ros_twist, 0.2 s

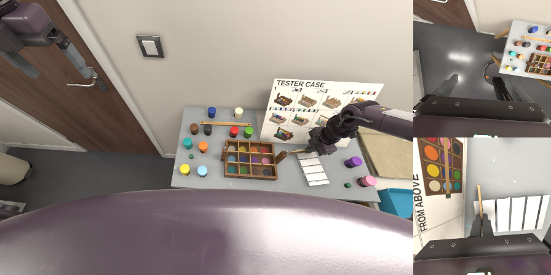R 417 -471 37, 0 0 -100, -99 -13 0, 3. L 421 332 473, 0 0 -100, 0 -100 0, 110. Base. Head 0 62. Camera 120 -1 726, 47 0 -88, 0 -100 0

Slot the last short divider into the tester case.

right_twist: {linear: {x: 0.000, y: 0.002, z: 0.111}, angular: {x: 0.00, y: 0.00, z: 0.00}}
right_gripper: {position: 0.000}
left_twist: {linear: {x: 0.000, y: 0.000, z: 0.000}, angular: {x: 0.00, y: 0.00, z: 0.00}}
left_gripper: {position: 0.110}
cmd_vel: {linear: {x: 0.000, y: 0.000}, angular: {z: 0.00}}
head: {pan: 0.00, tilt: 0.00}
